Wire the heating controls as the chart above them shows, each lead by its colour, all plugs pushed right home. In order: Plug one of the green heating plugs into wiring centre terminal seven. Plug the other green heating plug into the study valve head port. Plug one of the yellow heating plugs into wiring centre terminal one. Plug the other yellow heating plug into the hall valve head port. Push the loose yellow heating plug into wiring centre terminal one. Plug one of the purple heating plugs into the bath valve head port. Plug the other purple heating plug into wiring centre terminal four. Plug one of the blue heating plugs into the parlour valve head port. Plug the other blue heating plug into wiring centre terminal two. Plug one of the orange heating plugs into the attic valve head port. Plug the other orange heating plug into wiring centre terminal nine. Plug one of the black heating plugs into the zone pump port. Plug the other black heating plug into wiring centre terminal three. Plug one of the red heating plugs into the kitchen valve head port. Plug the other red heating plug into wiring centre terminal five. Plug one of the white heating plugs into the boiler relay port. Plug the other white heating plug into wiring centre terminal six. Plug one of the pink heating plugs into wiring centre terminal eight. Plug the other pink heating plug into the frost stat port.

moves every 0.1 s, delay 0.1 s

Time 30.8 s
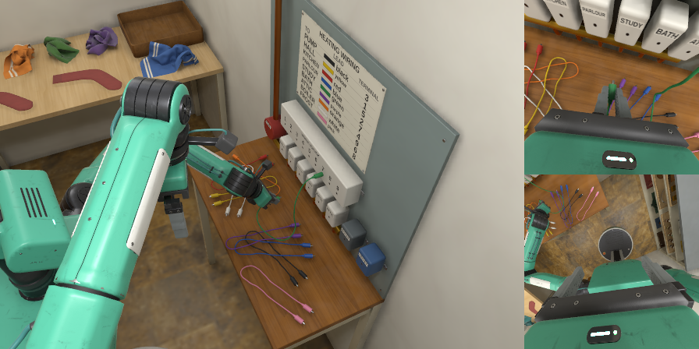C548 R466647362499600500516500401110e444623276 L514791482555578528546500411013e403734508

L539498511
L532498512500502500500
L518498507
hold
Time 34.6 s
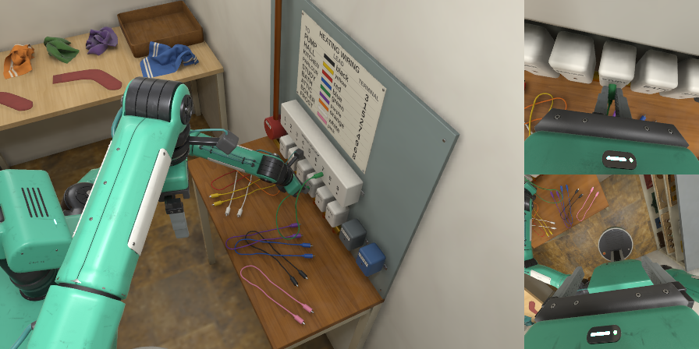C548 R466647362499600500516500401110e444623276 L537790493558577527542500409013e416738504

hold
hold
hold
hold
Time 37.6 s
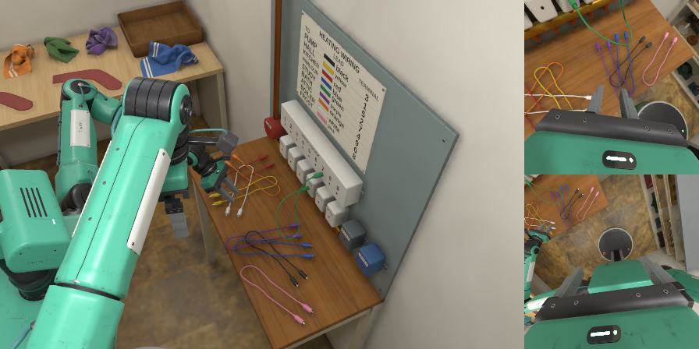C548 R466647362499600500516500401110e445623276 L475783479556579478463500407030e360703507

L496499508501520501500
L496498508500520500500
L495499508500520500500
L495499508501520500500
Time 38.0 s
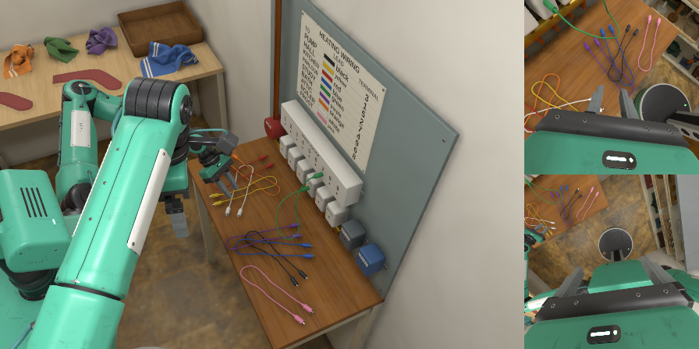C548 R466647362499600500516500401110e445623276 L474783483547580464439501421030e361705508

L496499508501520501500
L496498509501520501500
L496498509501520500500
L495499509501519500500
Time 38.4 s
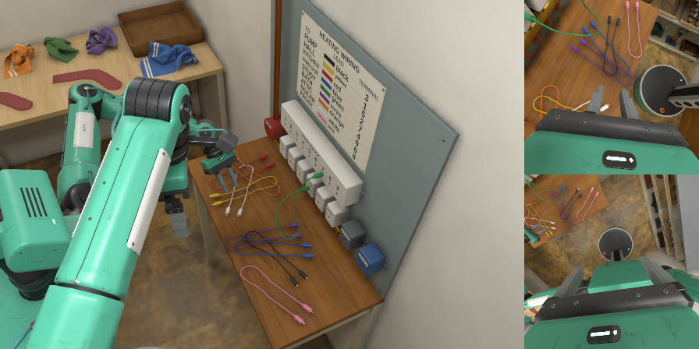C548 R466647362499600500516500401110e445623276 L472782487535581453419501442030e365709509

L495499509501519501500
L495499509501519501500
L496499509501519500500
L496499509501520500500
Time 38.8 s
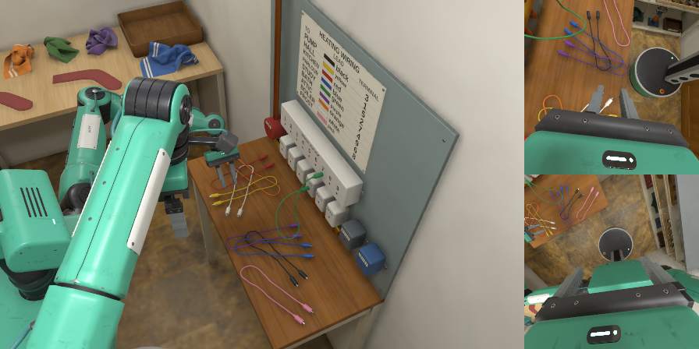C548 R466647362499600500516500401110e444623276 L471783492520582446406501467030e371713510

L496499509501520500500
L496499509501519500500
L495499509501519500500
L495499509501519500500
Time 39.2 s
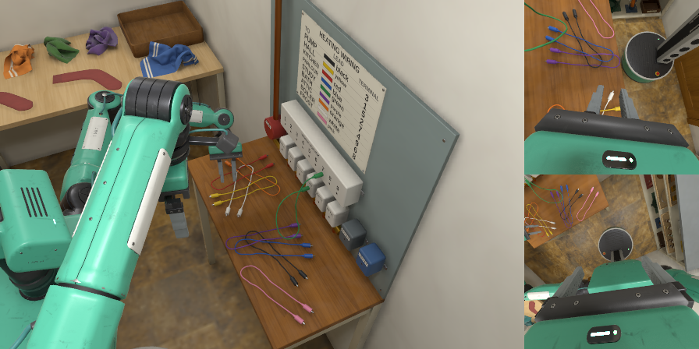C548 R466647362499600500516500401110e444623276 L469783496506582444400501491030e376716511

L495499509502519500500
L496499509502519500500
L496499509501520500500
L494499509501520500500
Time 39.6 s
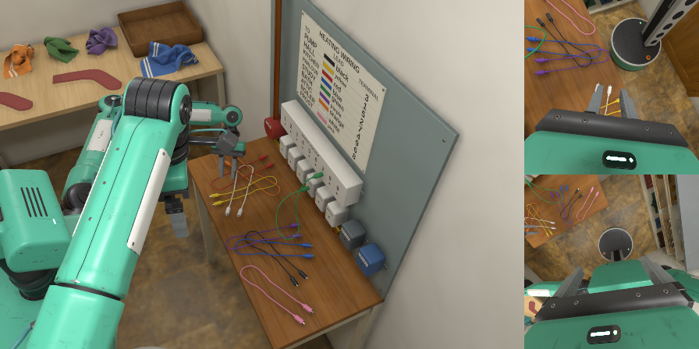C548 R466647362499600500516500401110e444623276 L468783500491584446402501519030e382720511

L493500509501519500500
L491500510501519500500
L490500510501519500500
L489500511501519500500
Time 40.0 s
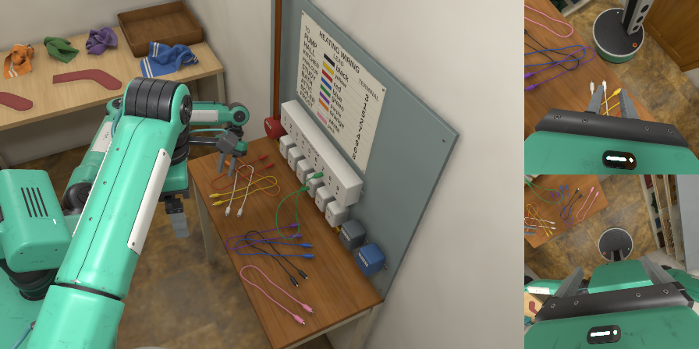C548 R466647362499600500516500401110e444623276 L464783505475584452413501549030e388724511

L488501511500520500500
L486501511500520500500
L486503512501520500500e504499500
L486508512501519500500
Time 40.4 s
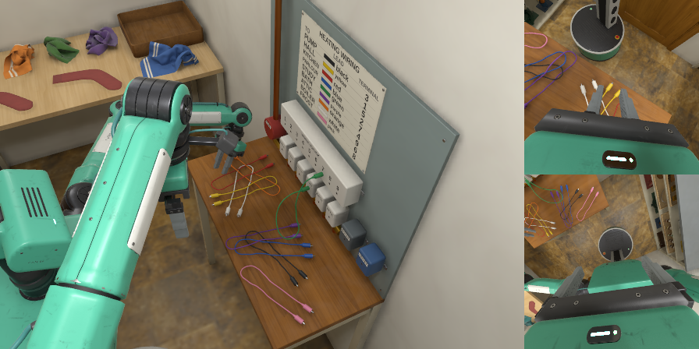C548 R466647362499600500516500401110e444623276 L459785510462584462430501572030e390724511

L488515512500518500500
L493528511500515500500
L498540509501510500500
L502546505501506500500
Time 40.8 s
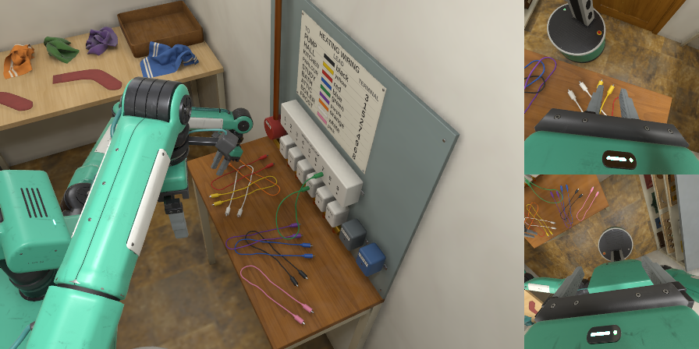C548 R466647362499600500516500401110e444623276 L457796515455584471447501585030e393727510

L504544503
L505540502
L505534502
L503521500
